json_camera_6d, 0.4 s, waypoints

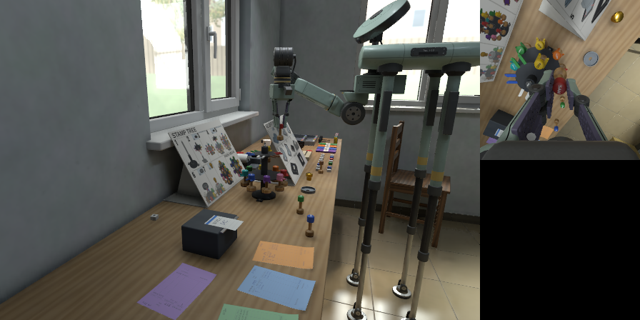R 159 -144 1152, -1 97 25, 98 -4 17, 19. Base. Camera 436, 0 -97 -25
{"arm": {"position": [0.159, -0.144, 1.152], "rotation": [-0.178, -0.251, 0.951, 0.984, -0.040, 0.174], "gripper": 0.019}, "base": [0.000, 0.000, 0.000]}

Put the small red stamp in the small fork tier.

{"arm": {"position": [0.185, -0.124, 1.134], "rotation": [-0.178, -0.247, 0.952, 0.984, -0.042, 0.173], "gripper": 0.000}, "base": [0.000, 0.000, 0.000]}
